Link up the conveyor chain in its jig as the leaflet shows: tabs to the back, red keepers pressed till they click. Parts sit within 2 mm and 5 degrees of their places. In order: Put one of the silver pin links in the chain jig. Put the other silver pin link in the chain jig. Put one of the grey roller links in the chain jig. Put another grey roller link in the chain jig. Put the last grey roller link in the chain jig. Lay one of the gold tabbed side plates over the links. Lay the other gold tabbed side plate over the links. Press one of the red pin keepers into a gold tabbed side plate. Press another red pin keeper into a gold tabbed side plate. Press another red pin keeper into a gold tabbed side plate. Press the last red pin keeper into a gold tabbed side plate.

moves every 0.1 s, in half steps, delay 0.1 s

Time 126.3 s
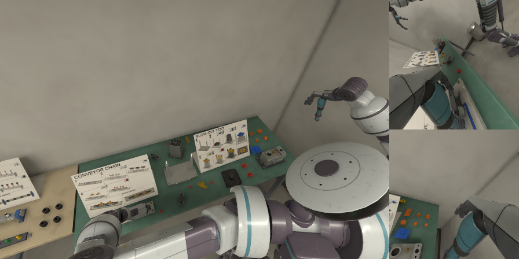C546 R676665448500600499507501600119t521486652i530630654m506630655e750671360 L421776347482587545407500464050t522491653i522397655m508444578e438637260

L500508500
hold
hold
hold
Lt500484499i501515499
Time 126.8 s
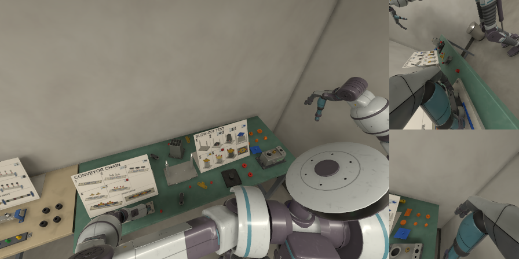C546 R676665448500600499507501600119t521486652i530630654m506630655e750671360 L421777347483587545407500465052t522492653i522396655m508444578e438638260

Lt500493500i501506500
Lt500501500i500499500
hold
Lt500501500i500499500
hold
Lt500502500i500498500
L500494500
L500482500
L500472500t500499500i500498500m500501504
L502464499t500498500m500501507
